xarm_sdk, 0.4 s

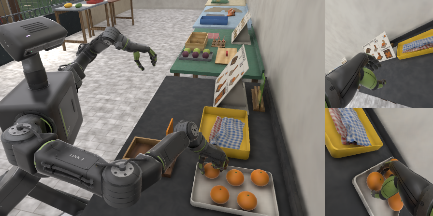R 616 -116 40, 3 -8 -100, 98 20 1, 53, tips 15 12 124, 24 82 125, 6 79 125, -10 40 64, -22 39 58. L 391 358 285, 30 6 -95, -94 -16 -31, 42, tips 15 -18 125, 21 -75 125, 4 -75 125, -12 -75 121, -28 -78 109. Base. Camera 407 -777 711, 4 86 -51, 100 -6 -2
right.set_servo_cartesian([616.2, -116.0, 40.4, 179.2, 4.9, 101.3])
right.set_gripper_position(474)
right.move_thumb(15.0, 12.2, 124.2)
right.move_index(23.5, 81.9, 125.1)
right.move_middle(6.3, 79.5, 124.7)
right.move_ring(-9.6, 40.4, 64.1)
right.move_little(-21.5, 39.2, 57.8)
left.set_servo_cartesian([391.4, 357.9, 284.7, -161.9, 0.3, -80.0])
left.set_gripper_position(369)
left.move_thumb(15.1, -18.5, 124.7)
left.move_index(21.3, -75.1, 125.4)
left.move_middle(4.3, -75.2, 125.3)
left.move_ring(-12.5, -75.3, 121.3)
left.move_little(-27.7, -77.8, 109.0)
base.move(0.0, 0.0, 0.0)

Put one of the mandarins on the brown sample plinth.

right.set_servo_cartesian([616.6, -115.9, 56.0, 179.2, 4.9, 101.3])
right.set_gripper_position(317)
right.move_thumb(16.0, 34.5, 121.2)
right.move_index(22.5, 68.6, 124.1)
right.move_middle(6.3, 66.9, 122.8)
right.move_ring(-9.5, 40.3, 59.8)
right.move_little(-20.1, 39.7, 55.0)
left.set_servo_cartesian([391.4, 358.0, 284.7, -161.9, 0.3, -80.0])
left.set_gripper_position(368)
left.move_thumb(15.2, -17.9, 124.4)
left.move_index(21.3, -74.9, 125.2)
left.move_ring(-12.4, -75.3, 121.2)
left.move_little(-27.6, -77.9, 108.8)
base.move(0.1, -0.1, 0.0)
